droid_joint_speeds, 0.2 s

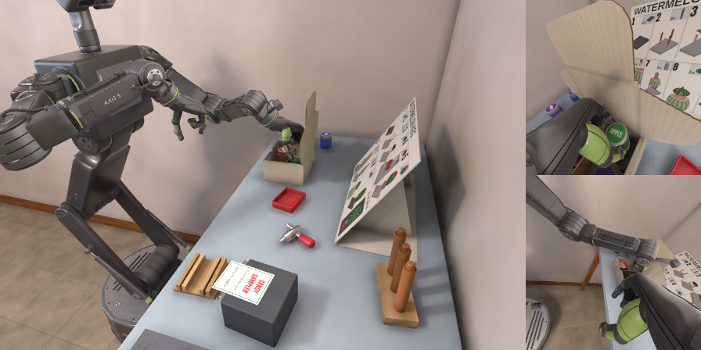R joints 87 52 -73 119 96 -66 12, 399 -90 216, -12 7 -99, 52 85 0, 31, tips 16 15 124, 15 78 125, 7 44 75, -10 40 66, -22 40 59. L joints 55 3 -40 69 -2 -89 92, 672 90 91, 32 -24 -92, -60 -80 0, 25, tips 15 -19 124, 15 -73 126, 6 -45 63, -10 -43 56, -22 -42 51. Torso joints 447. Base. Camera 896 -824 571, -31 80 -51, 94 33 -5

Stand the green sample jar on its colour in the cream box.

[0.00, 0.00, 0.00, 0.00, 0.00, 0.00, 0.00, 0.68, 0.000, 0.000, 0.000, 0.000, 0.000, 0.000, 0.000, 0.000, 0.000, 0.000, 0.000, 0.000, 0.000, 0.000, 0.000, -0.13, 0.00, -0.03, -0.10, -0.07, 0.20, 0.07, 0.90, 0.000, 0.000, 0.000, 0.000, 0.000, 0.000, 0.000, 0.000, 0.000, 0.000, 0.000, 0.000, 0.000, 0.000, 0.000, 0.000, 0.000, 0.000, 0.00]
